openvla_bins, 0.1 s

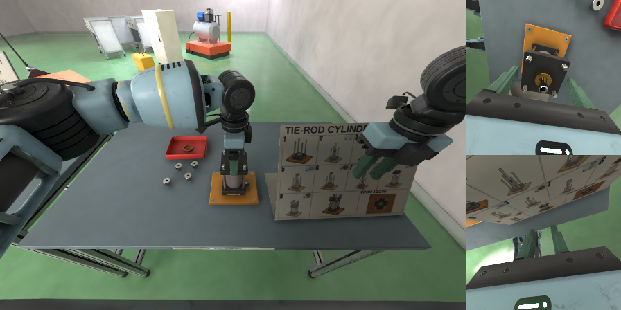R 311 41 359, -1 70 71, 100 7 -6, 30. L 4 12 476, 0 71 71, 1 -71 71, 95. Base. Head 0 45. Camera 503, 0 -71 -71

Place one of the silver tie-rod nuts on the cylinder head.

128 128 128 128 128 128 70 127 121 121 128 128 128 220 128 128 128 128 128
